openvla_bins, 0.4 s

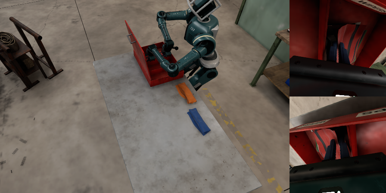R 186 -388 1937, -11 27 96, 32 92 -22, 12. L 42 -345 1907, -10 27 96, -31 -92 23, 7. Base. Camera 1319, -3 -62 -78

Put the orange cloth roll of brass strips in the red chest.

128 125 126 119 131 126 42 128 125 126 119 130 127 43 128 128 128
